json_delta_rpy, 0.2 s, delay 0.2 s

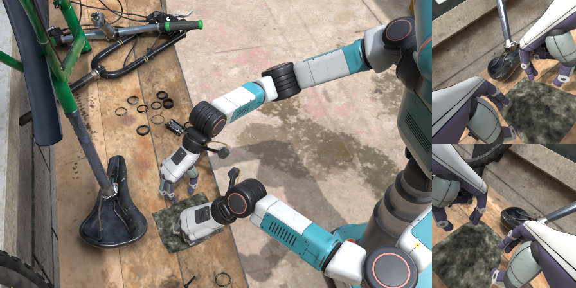R 687 -65 802, -2 16 -99, 95 30 3, 38, tips 15 21 122, 23 74 123, 6 74 123, -9 32 78, -18 32 70. L 675 47 801, 1 -16 -99, -99 11 -3, 38, tips 15 -21 122, 24 -74 123, 6 -74 123, -9 -31 78, -18 -32 70. Camera 774 650 1845, -16 -63 -76, -97 24 0

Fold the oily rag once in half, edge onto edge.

{"right": {"position": {"x": 1.0, "y": 0.3, "z": -9.6}, "rotation": {"roll": -0.1, "pitch": 0.2, "yaw": 0.4}, "grip": 0.42}, "left": {"position": {"x": 0.3, "y": 0.7, "z": -8.9}}}
